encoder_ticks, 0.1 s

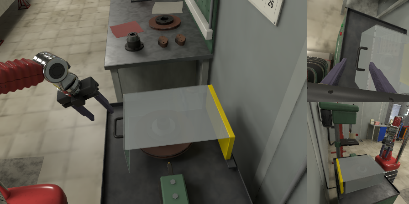R joints -41 -12 117 -4 53 131, 371 290 1098, 32 21 -93, 95 0 32, 70. Camera 547 -382 1724, 2 74 -67, 99 -9 -7
1578,1908,3384,2004,2650,3537,70

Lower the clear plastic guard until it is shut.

done
